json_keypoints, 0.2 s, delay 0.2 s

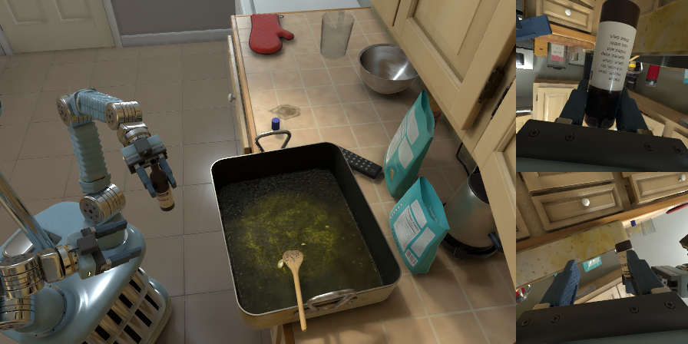R 416 -8 1000, 45 84 -31, -84 51 17, 68. L 449 108 1082, 81 -53 -26, 55 83 3, 40. Camera 902 -343 1820, -27 60 -75, 91 42 0
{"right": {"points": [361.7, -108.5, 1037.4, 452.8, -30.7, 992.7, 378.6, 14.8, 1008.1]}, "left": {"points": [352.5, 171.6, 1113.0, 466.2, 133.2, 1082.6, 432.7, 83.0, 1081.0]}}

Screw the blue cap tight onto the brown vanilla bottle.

{"right": {"points": [366.9, -82.3, 1026.2, 451.5, 12.8, 1013.8, 369.5, 45.4, 1019.0]}, "left": {"points": [347.0, 169.3, 1103.3, 448.3, 111.4, 1073.5, 436.0, 93.8, 1073.5]}}
